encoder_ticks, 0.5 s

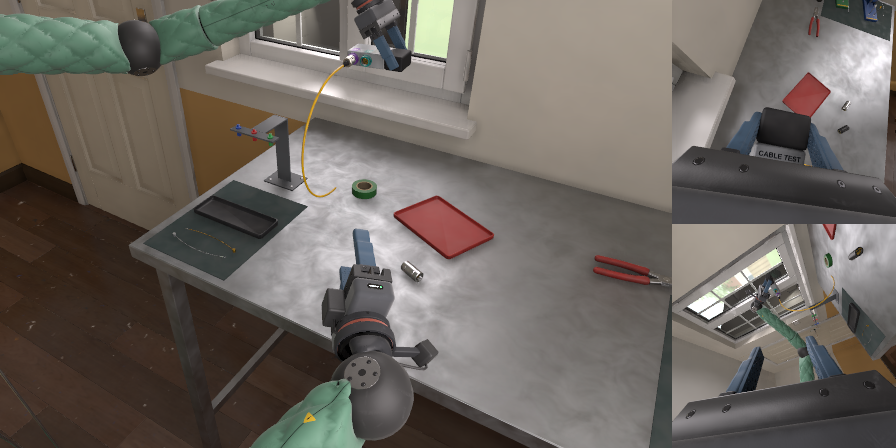R joints 39 36 -37 92 -46 54 29, 838 -107 1117, 9 99 6, -23 8 -97, 60. L joints 65 42 -38 67 -108 80 -25, 1039 474 1173, 45 -33 -83, -59 -81 1, 60. Torso joints 792. Camera 732 -644 1578, 12 79 -60, 99 -15 0
2490,2463,1630,3097,1525,2660,2374,60,2786,2527,1616,2805,820,2959,1765,60,792

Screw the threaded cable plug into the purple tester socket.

2490,2464,1630,3101,1524,2658,2375,60,2844,2398,1566,2621,834,2951,1570,50,792
